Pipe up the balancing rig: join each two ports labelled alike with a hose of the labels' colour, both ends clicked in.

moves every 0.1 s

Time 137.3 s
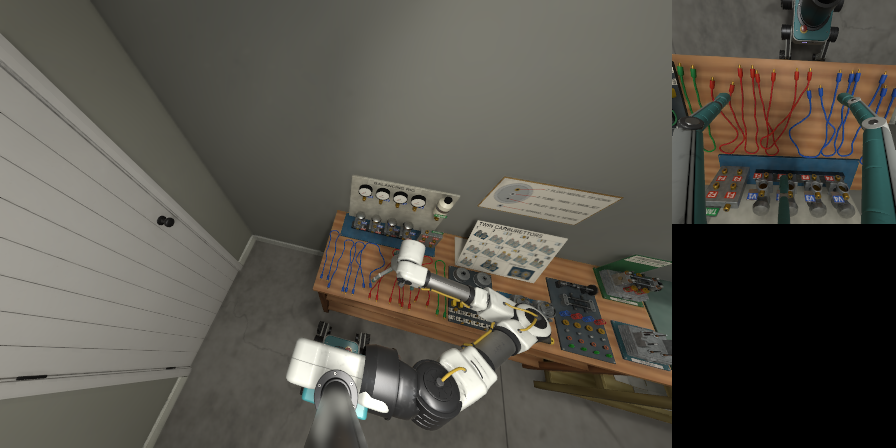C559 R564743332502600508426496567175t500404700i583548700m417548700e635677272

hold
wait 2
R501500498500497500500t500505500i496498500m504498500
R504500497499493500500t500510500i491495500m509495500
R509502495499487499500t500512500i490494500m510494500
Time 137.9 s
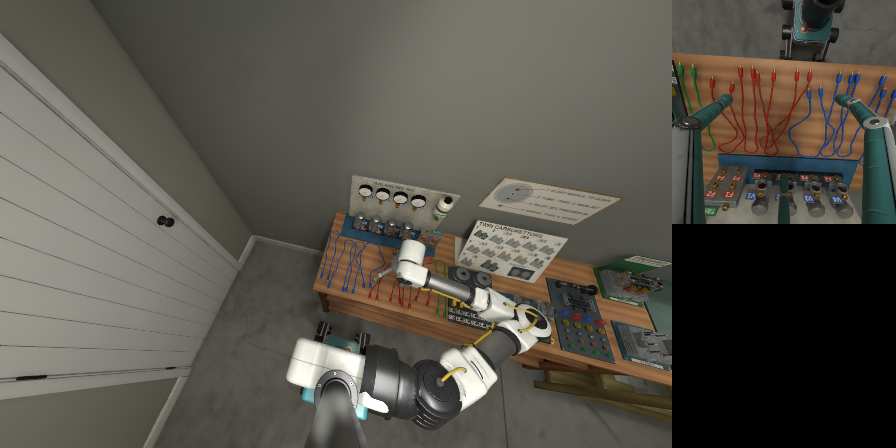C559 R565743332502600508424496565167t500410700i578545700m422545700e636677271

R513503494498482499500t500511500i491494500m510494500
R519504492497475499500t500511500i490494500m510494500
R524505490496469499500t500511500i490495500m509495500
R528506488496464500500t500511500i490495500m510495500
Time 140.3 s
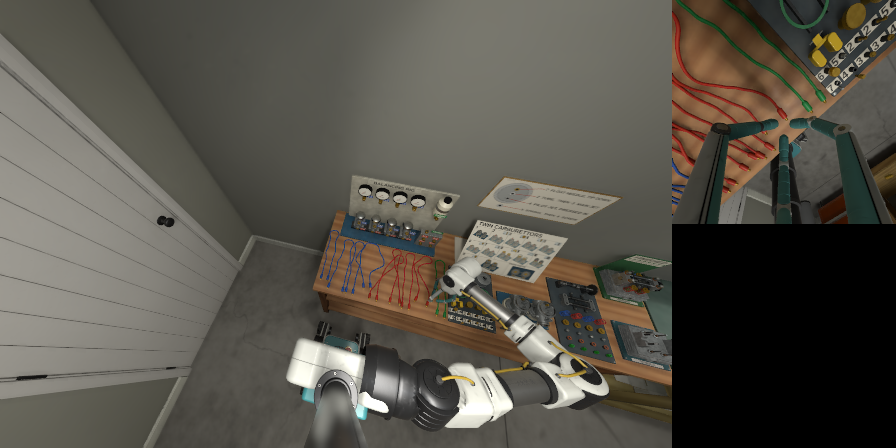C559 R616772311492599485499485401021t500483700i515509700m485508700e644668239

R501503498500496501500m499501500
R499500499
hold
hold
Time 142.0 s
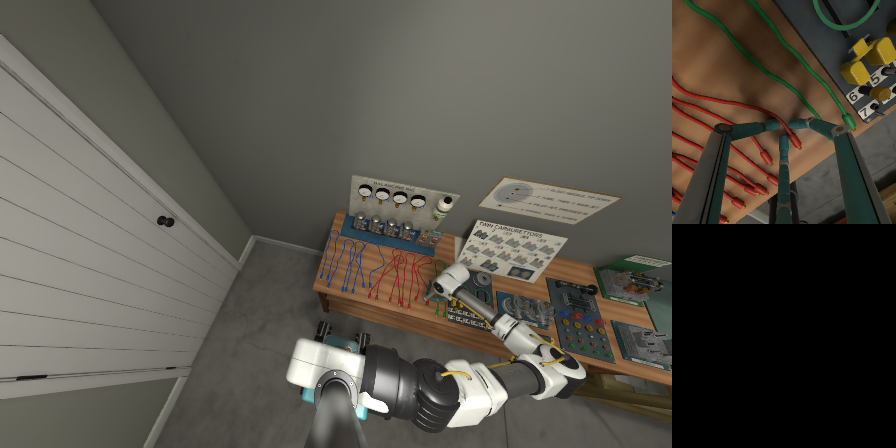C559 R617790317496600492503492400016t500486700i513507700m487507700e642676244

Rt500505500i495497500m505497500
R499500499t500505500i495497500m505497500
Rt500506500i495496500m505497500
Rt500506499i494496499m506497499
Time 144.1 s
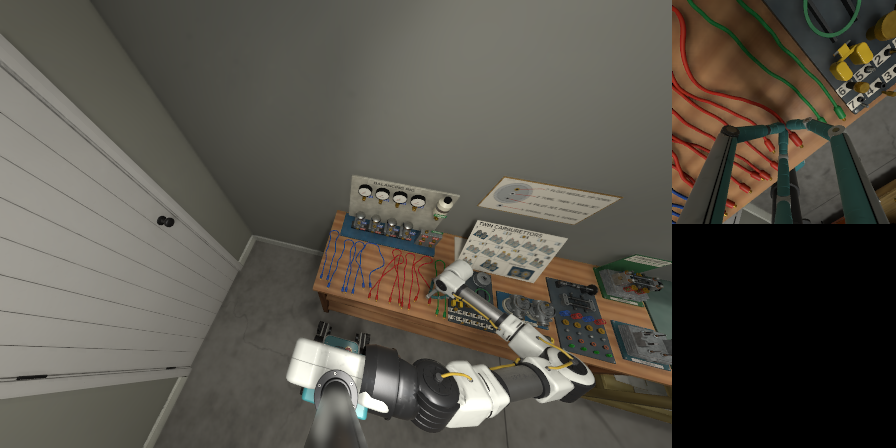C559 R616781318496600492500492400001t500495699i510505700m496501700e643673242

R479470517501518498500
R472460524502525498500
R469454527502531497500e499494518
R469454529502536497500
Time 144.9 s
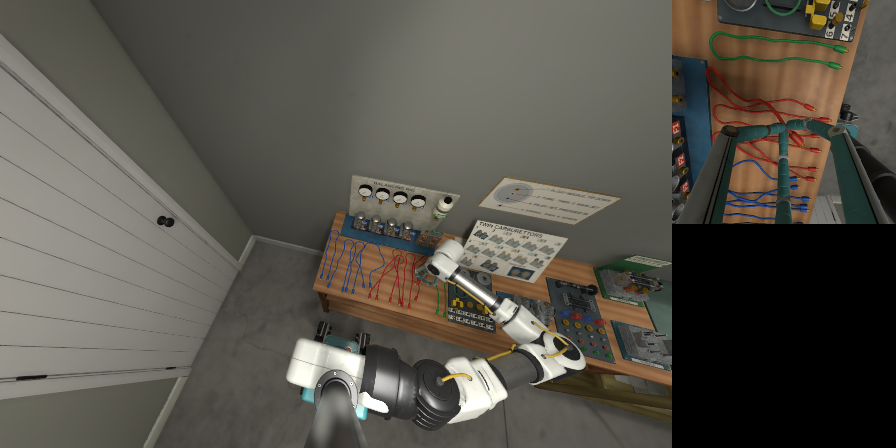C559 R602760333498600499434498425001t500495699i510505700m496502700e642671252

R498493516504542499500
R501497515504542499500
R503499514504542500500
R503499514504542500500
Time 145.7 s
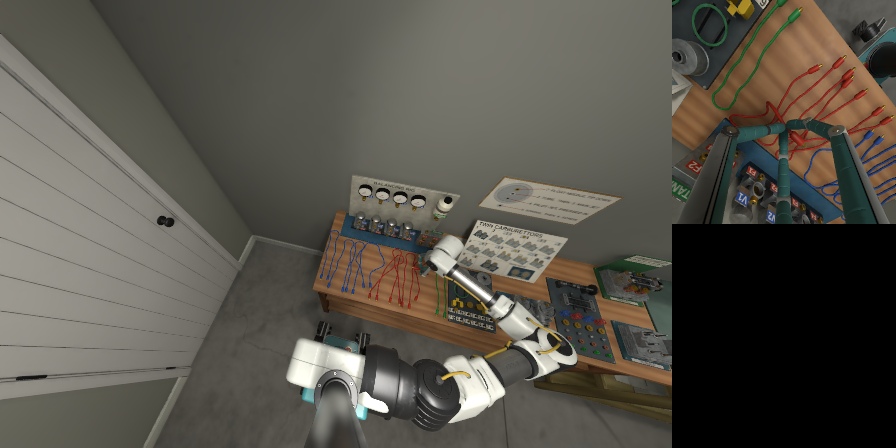C559 R604759344501600508400501507001t500495698i510505700m496502700e641674255

R503500514505542502500
R504503515505542503500
R505507516505542503500
R506513518505542504500
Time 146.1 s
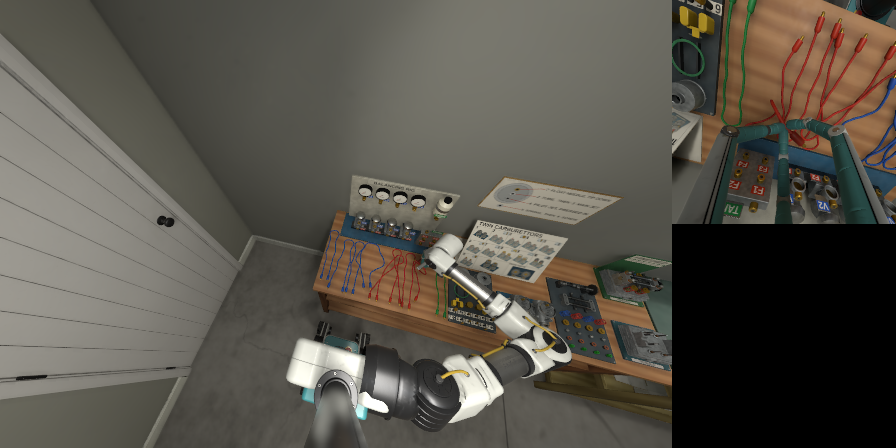C559 R606760349503599512414496551001t500495698i510505700m496502700e640676257

R507519520506542504500
R508525522506541505500
R510529523506540505500e492517509
R510531524505536505500
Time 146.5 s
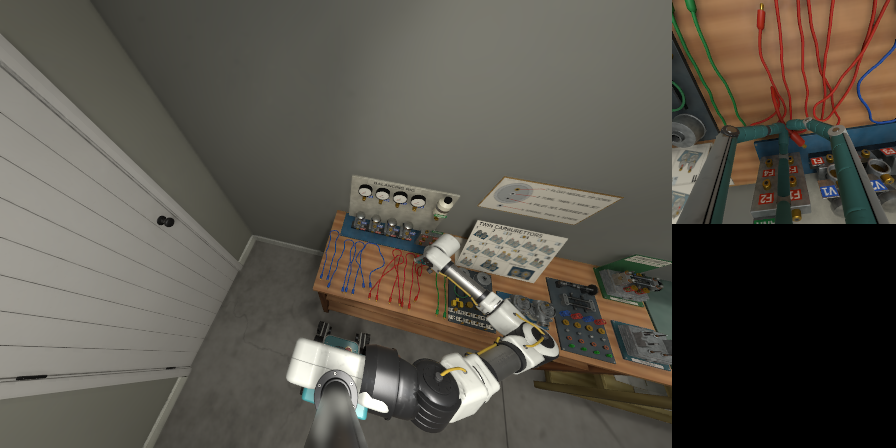C559 R609768357504599517445488583000t500496698i510505700m496502700e638682259

R510531524504532504500
R508528524504526503500
R507525523504520502500m532482481
R506521520503514502500
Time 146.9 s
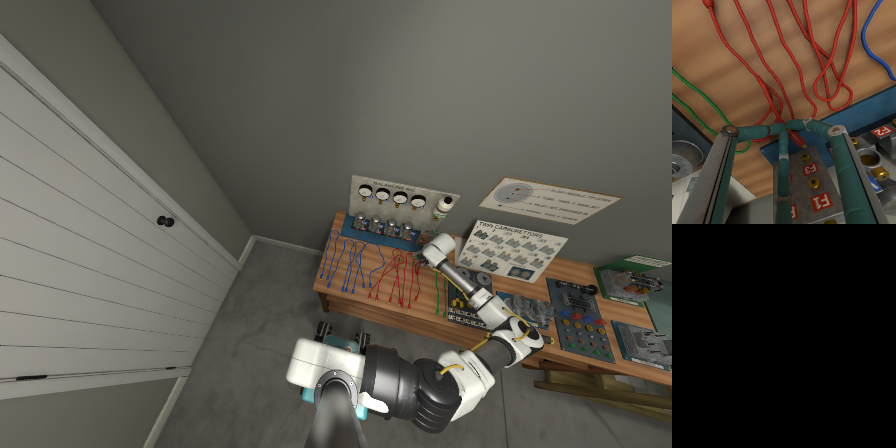C559 R612778364505598519471483594000t500496698i510505700m496502700e634687264

R504517517502509501500
R503512513
R501508509501503500500
hold
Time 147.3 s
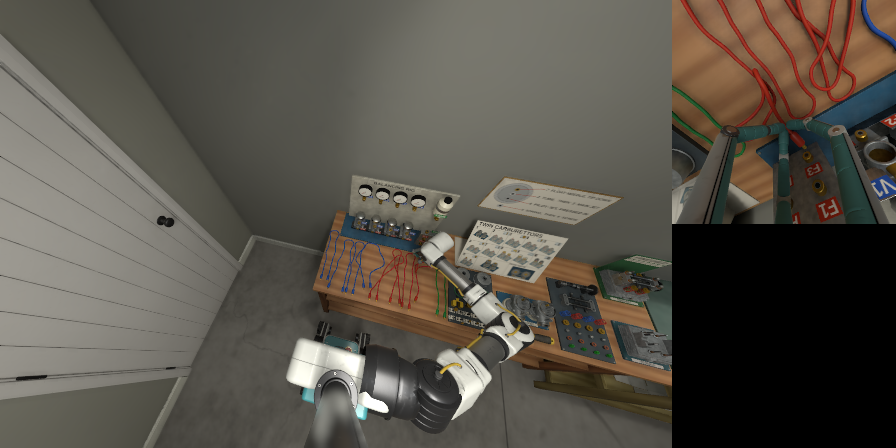C559 R614782369505598520477482596000t500496698i510505700m496502700e632691267

hold
R499499500
hold
hold
R501499502
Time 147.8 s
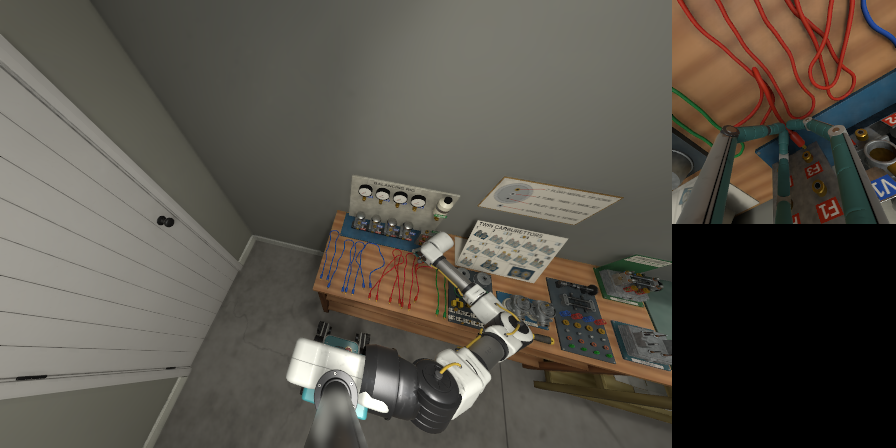C559 R614782369505598520478482596000t500496698i510505700m496502700e631691268

R503500504
R505501508
R507501510
R506501510
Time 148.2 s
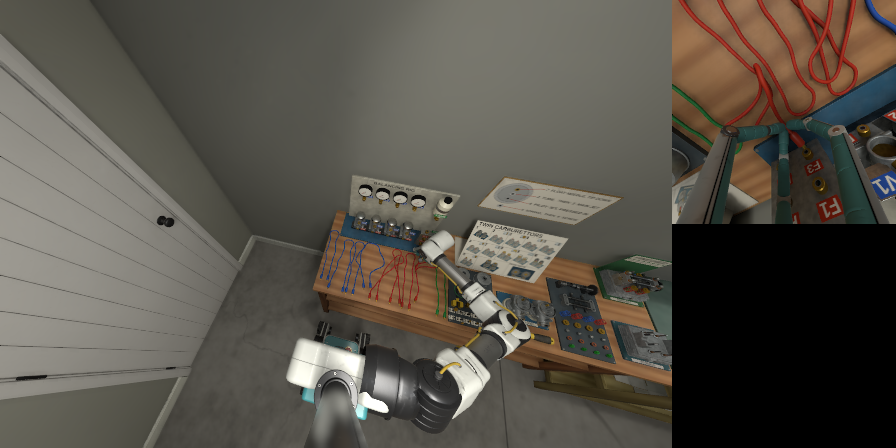C559 R616783372505598520478482596000t500496698i510505700m496502700e631691269

R504501508
R502501506
R501501504
R501502503
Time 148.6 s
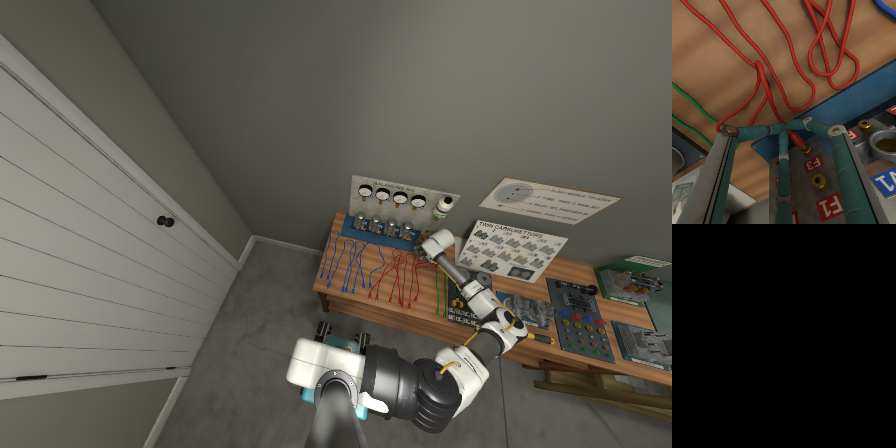C559 R617784374505598520478482596000t500496698i510505700m496502700e630692271

R501502503
R501502503
R500502503
R499501503
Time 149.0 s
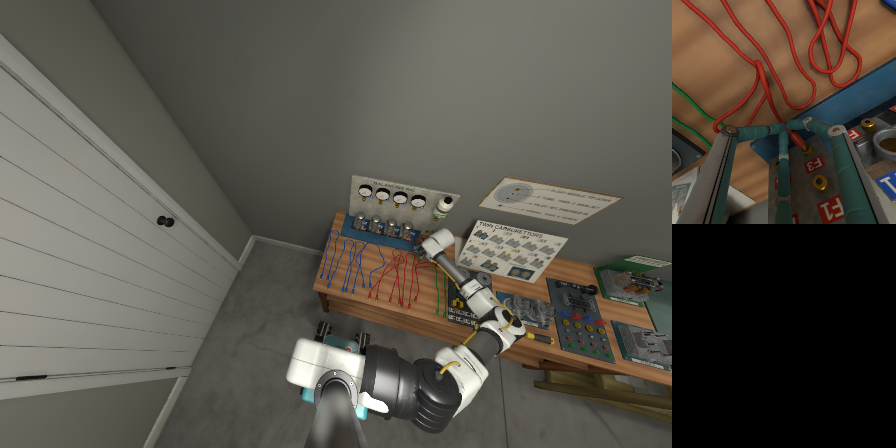C559 R618785375505598520478482596000t500496698i510505700m496502700e629692272

R499499503
R498497503
R498494503
R497492503
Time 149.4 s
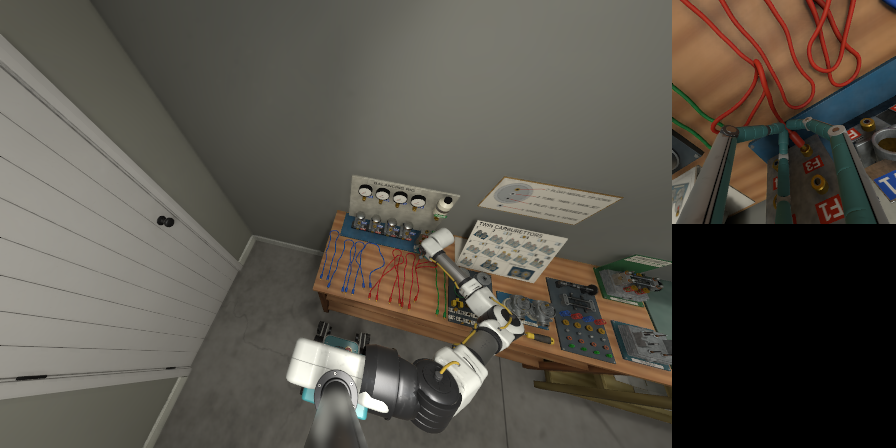C559 R618785376505598520478482596000t500495698i510504700m496502700e628692273

R496491503
R496490504
R496490504
R497491505
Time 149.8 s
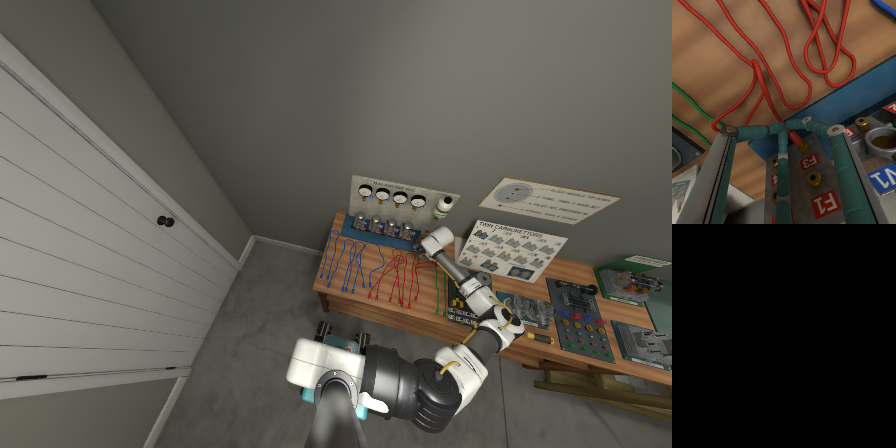C559 R617783376505598519478482596001t500495698i510504700m496501700e628692274

R497492505
hold
hold
hold
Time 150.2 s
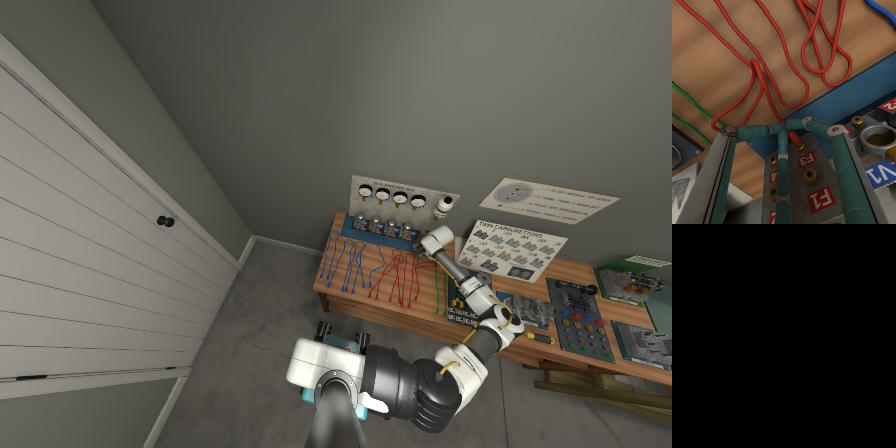C559 R616782376505598519478483596001t500495698i510504700m496501700e628692274

hold
R499496503
R500496504
R500496505
R500496506
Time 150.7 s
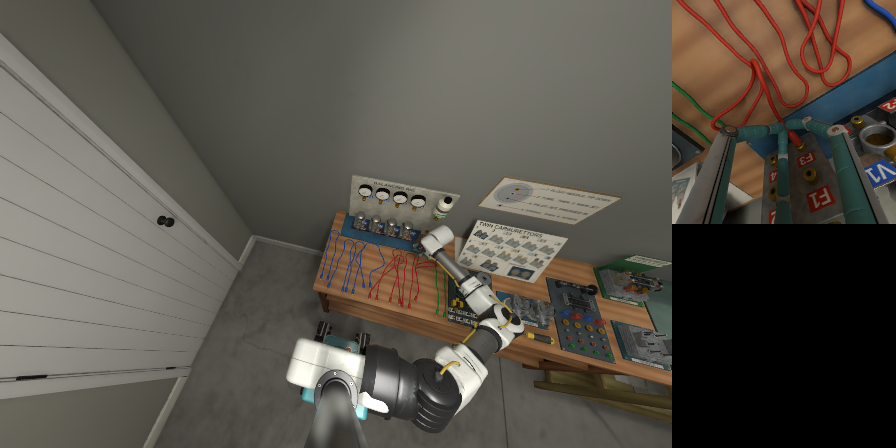C559 R616782377505598519478483596001t500495698i510504700m496501700e628692274

hold
hold
hold
R500497506t500526488i464482481m534483480
R501497508t500527488i463481480m535482479
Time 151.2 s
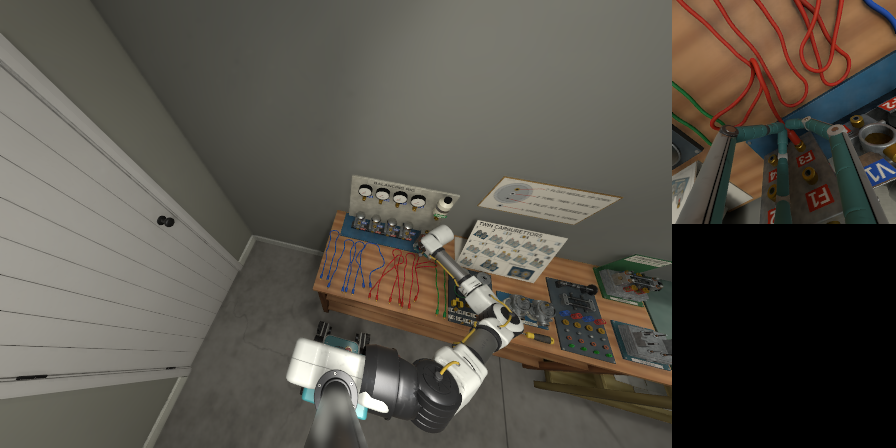C559 R616782377505598519478483596001t500494698i510503700m496500700e628692275

R501496512
R501495515
R501494517
R501493519
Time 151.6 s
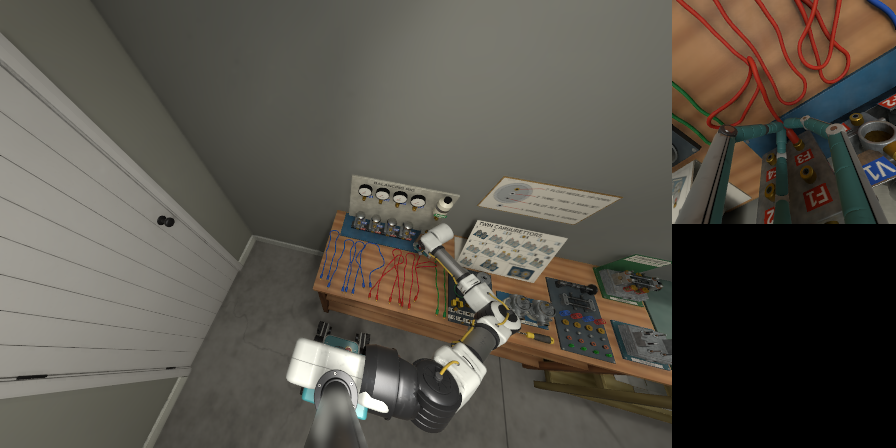C559 R617782379505598518478483596002t500492699i510500700m496498700e627692278

R501493518
R501494516
hold
R500495513t500531487
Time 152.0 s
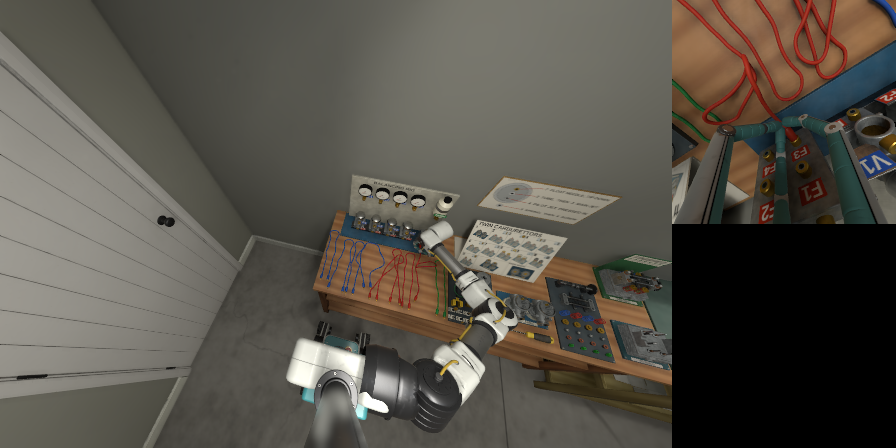C559 R617781382505598518478484596005t500490699i511496700m497495699e626692280

hold
hold
R499496507e503496498
R499497502
R498499497
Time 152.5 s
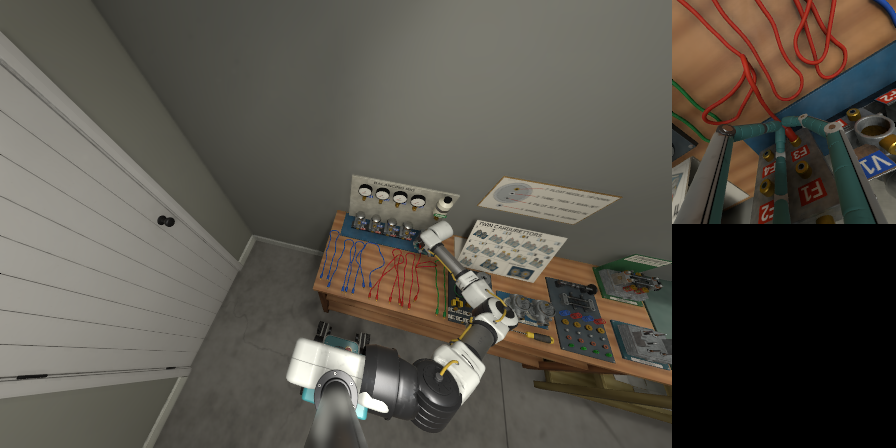C559 R617781381505598518478484596005t500490699i511496700m497495699e626691280

R498500493t500531487i462488481m533487481
R498500494t500522491i472493487m523493487
R499500495t500505497i490503495m504503496
Rt500492500i503509499m490510500
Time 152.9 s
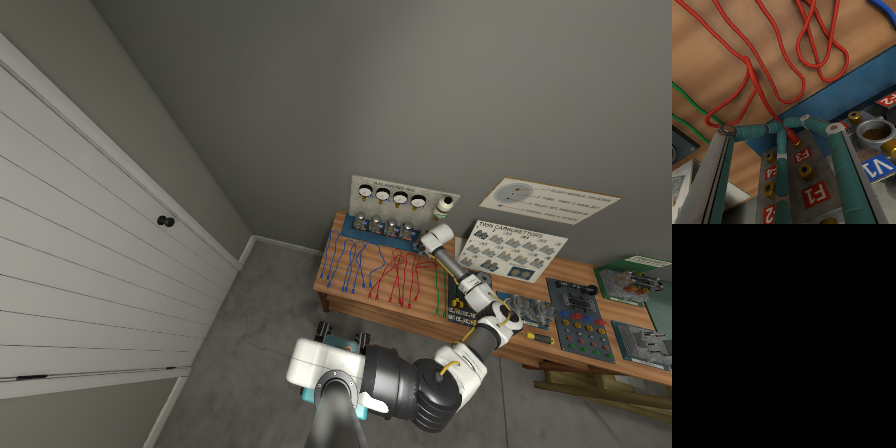C559 R617782379505598519478482596002t500493698i511499699m496498699e628691276

Rt500489501i505510500m488510501
Rt500487503i504510501m488509502
Rt500494502i503504501m492507502
Rt500500501i500500501m499501501
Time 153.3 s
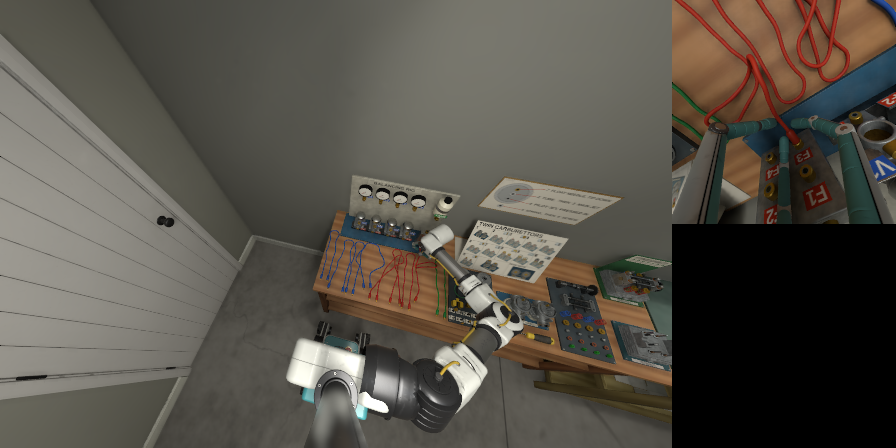C559 R617782378505598520478482596026t500480700i516510699m483511700e628691275

Rt500502500
Rm503498499
R498498498
R498495497
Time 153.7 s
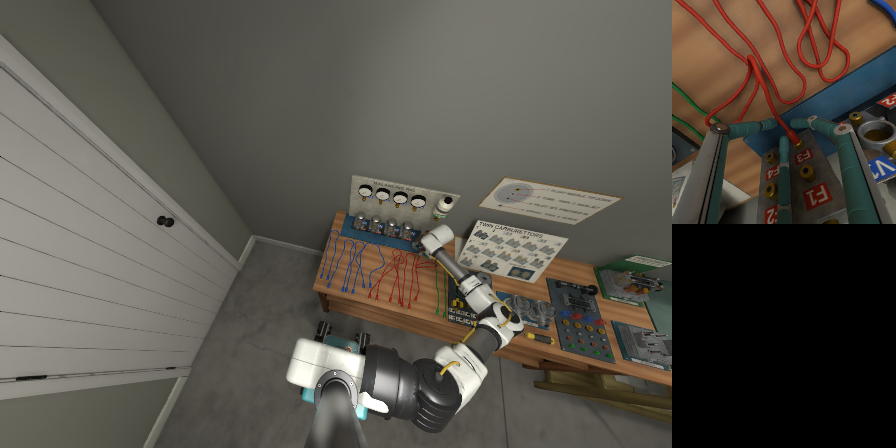C559 R616782378505598520478482596023t500482700i515509700m485509699e628691275

R498491495
R497484489
R495477482
R491471473500497500500
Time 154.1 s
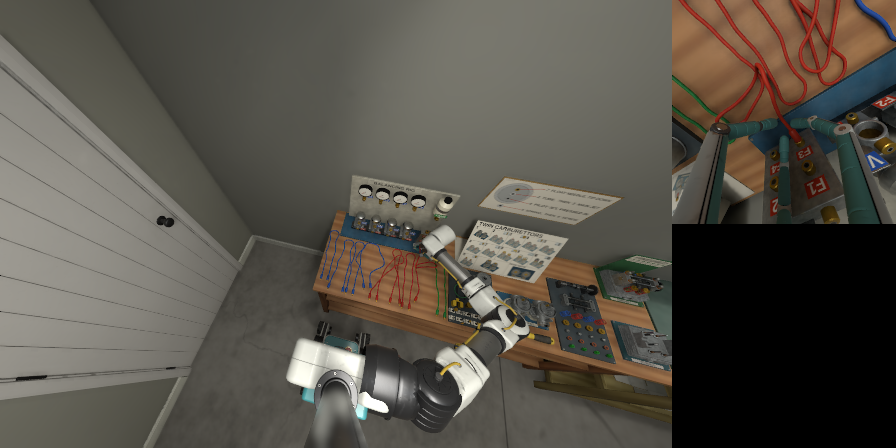C559 R616777375506598520478481596023t500482700i515509700m485509699e630690272

R489467465499494499500
R487469460498488498500
R487473459496482497500
R487480462495474496500
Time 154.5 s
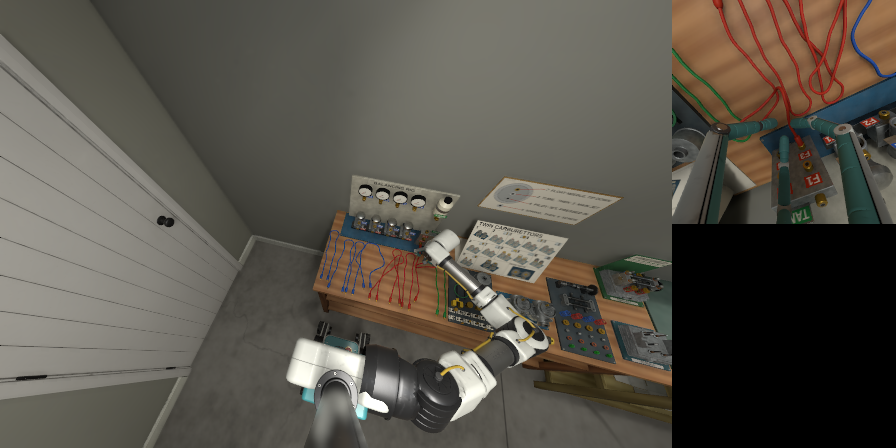C559 R612768363505598519465484592023t500482700i515509700m485509699e636685263

R488485466494468496500
R489490470493463495500
R490493472493460495500
R490495474493458496500e506487492
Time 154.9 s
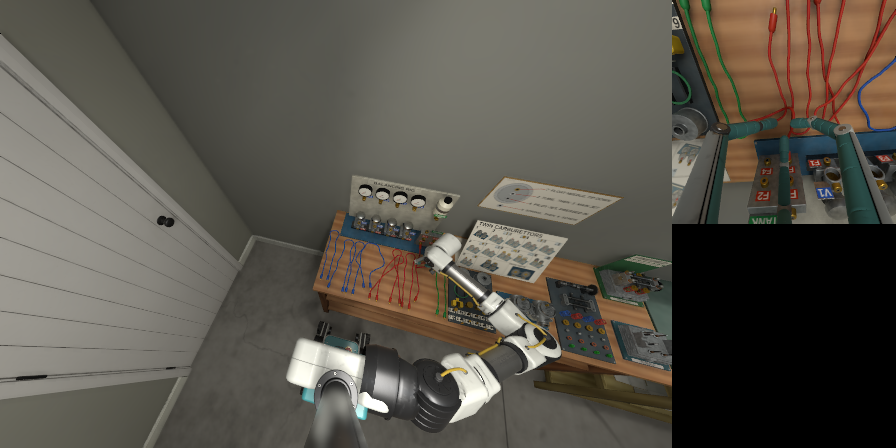C559 R609765354504599515435491576023t500482700i515509700m485509699e638681259

R490495474493457496500e506486492
R490495475494457497500
R490495474494457497500
R490495475494457498500
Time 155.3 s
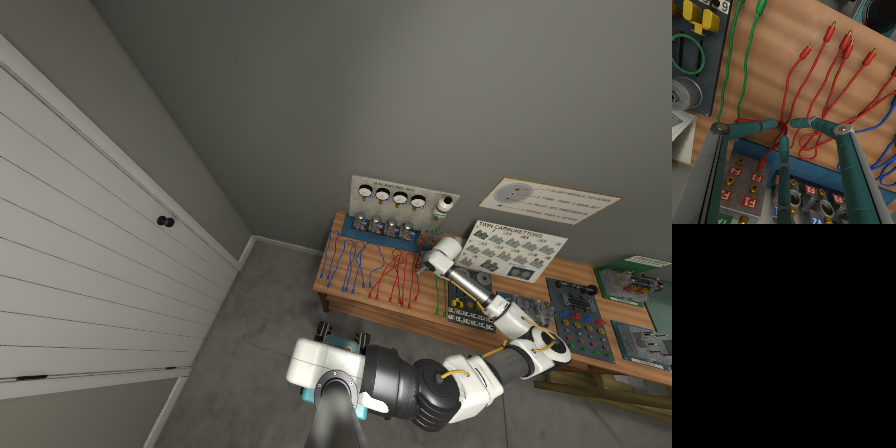C559 R606764345502600509406499533023t500482700i515509700m485509699e640677256

R489495475494457498500
R490496475494457499500
R490496474494457499500
R490495475494457500500
